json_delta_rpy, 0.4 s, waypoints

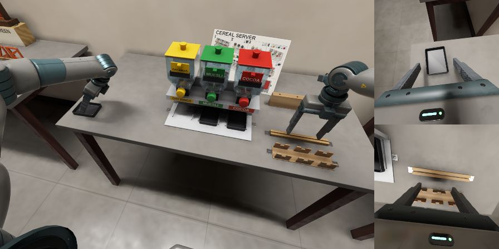R 678 -317 82, 0 0 -100, 0 -100 0, 100. L 652 630 62, -3 60 -80, 100 5 0, 109. Base. Camera 133 20 635, 64 16 -75, 24 -97 0

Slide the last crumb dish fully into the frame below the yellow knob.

{"right": {"position": {"x": -0.1, "y": -0.1, "z": -0.1}}, "left": {"position": {"x": -1.4, "y": 1.8, "z": -36.1}, "rotation": {"roll": 0.0, "pitch": 0.1, "yaw": -0.5}}, "base": {"forward": 0.1, "left": -0.1, "turn_left": 0.0}}
